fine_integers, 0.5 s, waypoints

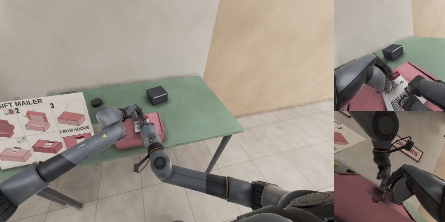R 540 1 105, 78 15 -61, 61 3 79, 17, tips 17 30 124, 25 63 125, 6 63 124, -13 40 67. L 631 7 94, 9 -40 -91, -97 18 -18, 13, tips 18 -32 124, 25 -62 124, 6 -62 125, -13 -40 67. Base. Camera 127 -19 616, 70 -17 -70, -24 -97 0
53951,58,10518,16273,17964,9508,1679,1729,2954,12383,2494,6284,12457,560,6281,12446,-1311,4032,6661,63073,668,9393,18144,-22661,5646,1338,1757,-3191,12370,2484,-6164,12437,560,-6194,12485,-1308,-3992,6653,0,0,0

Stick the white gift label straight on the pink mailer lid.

52397,27,10513,16297,17974,9488,1665,1722,2932,12385,2456,6249,12470,560,6210,12449,-1313,4033,6671,63070,828,8256,18196,-22593,5471,2352,1461,-2394,12477,2451,-6185,12442,560,-6634,12687,-1312,-3992,6663,14,0,3
